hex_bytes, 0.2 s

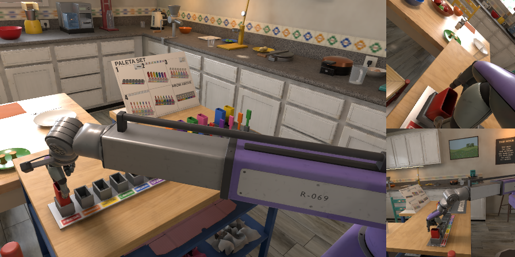R -339 500 602, 1 100 1, -64 0 76, 34, tips 15 11 122, 15 84 123, 7 36 84, -8 30 74, -18 31 67. Base. Camera 589, 2 46 89, 100 -4 0

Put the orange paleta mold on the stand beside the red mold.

800800800800800800A268008008008008008007F380881D80480982D800800800800800800
